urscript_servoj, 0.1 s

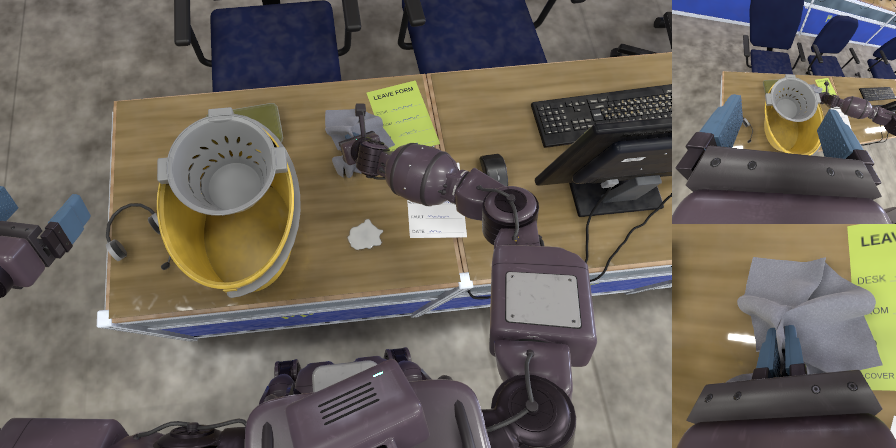R joints 76 32 -84 65 -144 37 65, 797 -79 789, 65 17 -74, 26 -97 0, 8. L joints 19 84 48 130 91 -80 -145, 462 382 1352, 85 -26 -46, -24 -96 10, 94. Torso joints 209. Camera 235 33 1902, 29 -4 -96, -11 -99 1
servoj([1.3230, 0.5667, -1.4740, 1.1402, -2.5060, 0.6406, 1.1267]) # right
rq_move(234) # right
servoj([0.3330, 1.4719, 0.8423, 2.2622, 1.5890, -1.4048, -2.5264]) # left
rq_move(0) # left
set_torso([0.209])

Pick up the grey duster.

servoj([1.3284, 0.5778, -1.4707, 1.1617, -2.5039, 0.6535, 1.1289]) # right
